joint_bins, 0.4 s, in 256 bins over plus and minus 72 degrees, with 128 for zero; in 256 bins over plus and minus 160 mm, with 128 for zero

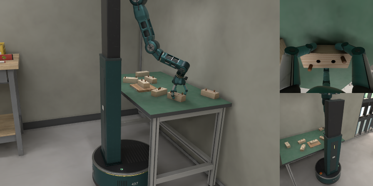R joints 38 13 56 32 -94 51, 360 -143 27, 0 0 -100, -7 -100 0, 66, tips 0 -39 151, 31 18 151, -41 24 152. Torso joints 810. Base. Camera -498 -1733 598, 32 90 -30, 95 -32 3

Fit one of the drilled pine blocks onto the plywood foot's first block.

124 115 163 131 112 143 75 128 129 127 127 127 128 130 127 127 128 128 128 128
